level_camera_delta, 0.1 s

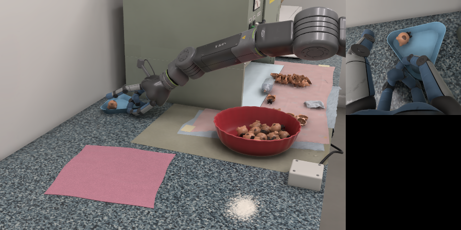R -129 491 1222, -75 64 17, 65 65 40, 50, tips 0 -86 147, 7 0 143, 0 -21 94, -5 0 143. Camera 1256, 0 39 92, 100 -1 0

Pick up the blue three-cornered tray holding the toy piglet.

R500487499499500497499t500500500i489500493m500500500r511501493
